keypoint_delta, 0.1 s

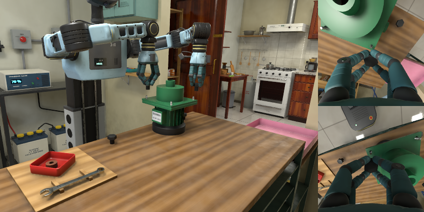R -44 149 984, 1 100 0, 88 -1 47, 3, tips 19 -9 131, 19 11 131, -19 10 132, -19 -10 131. L 173 149 989, 0 100 0, 39 0 92, 0, tips 20 6 132, 19 -11 131, -19 -11 132, -19 11 130. Base. Camera 1253, 1 25 97, 100 -3 0

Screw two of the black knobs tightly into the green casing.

R497505503504499503496499499t499506499i500492497m500491497r500507497 L496505503499499495502499503t499493497i500507497m500509496r500495498 B500500500
